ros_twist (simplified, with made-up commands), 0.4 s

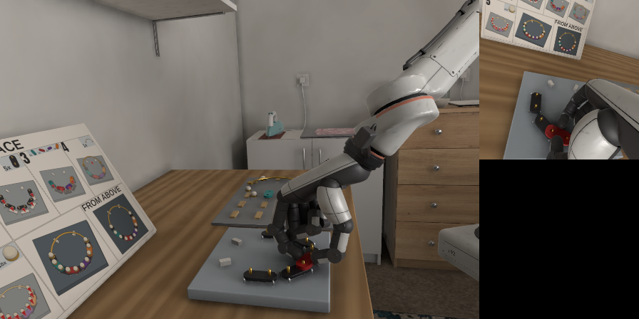R 622 116 31, 15 20 -97, 67 -74 -5, 7, tips 25 45 155, 25 84 157, 9 63 89, -15 60 80, -31 59 72. Base. Camera 812 626 334, -17 -96 -22, -98 18 -6

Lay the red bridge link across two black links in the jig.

twist: {linear: {x: -0.001, y: 0.000, z: 0.005}, angular: {x: 0.00, y: 0.00, z: 0.00}}
gripper: {position: 0.009}
thumb: {thumb_x: -0.002, thumb_y: -0.023, thumb_z: 0.007}
index: {index_x: -0.005, index_y: 0.022, index_z: 0.006}
middle: {middle_x: 0.000, middle_y: -0.004, middle_z: 0.000}
ring: {ring_x: 0.000, ring_y: -0.004, ring_z: 0.002}
little: {little_x: 0.000, little_y: 0.000, little_z: 0.000}
cmd_vel: {linear: {x: 0.000, y: 0.000}, angular: {z: 0.000}}
